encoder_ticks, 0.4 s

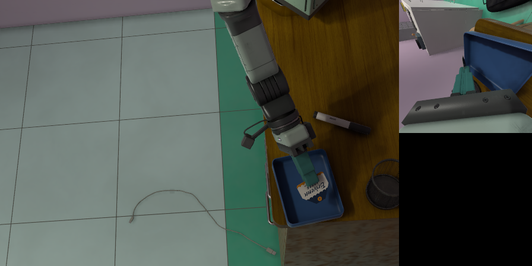R joints -18 65 20 106 143 35 80, 428 392 79, 28 77 -58, -20 -54 -82, 0. Camera 834 619 1251, -25 -37 -89, -68 73 -11
1844,2787,2281,3255,3672,2446,2958,0

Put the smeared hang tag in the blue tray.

1837,2786,2278,3252,3683,2444,2956,0
